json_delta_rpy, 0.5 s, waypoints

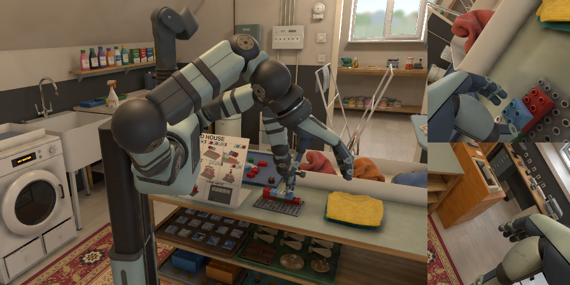R 435 -357 441, 0 0 -100, 100 0 0, 81, tips 13 -10 103, 18 89 104, 3 90 105, -11 90 102. L 463 330 60, -1 0 -100, -36 -93 0, 37, tips 12 -13 104, 20 -63 105, 5 -63 105, -9 -36 48. Base. Camera 311 -975 701, -12 94 -31, 99 12 -2

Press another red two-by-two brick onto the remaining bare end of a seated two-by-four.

{"right": {"position": {"x": -0.3, "y": 0.3, "z": 0.1}, "rotation": {"roll": -0.1, "pitch": 0.0, "yaw": 0.0}}, "left": {"position": {"x": 1.8, "y": 67.6, "z": 69.7}, "rotation": {"roll": -0.2, "pitch": -0.1, "yaw": -5.0}, "grip": 0.55, "thumb": {"thumb_x": 1.0, "thumb_y": 2.9, "thumb_z": 0.0}, "index": {"index_x": -1.0, "index_y": -4.7, "index_z": 0.0}, "middle": {"middle_x": 0.0, "middle_y": -4.1, "middle_z": 0.0}, "ring": {"ring_x": 0.5, "ring_y": 2.4, "ring_z": 6.5}}, "base": {"forward": -0.2, "left": 0.0, "turn_left": 0.0}}
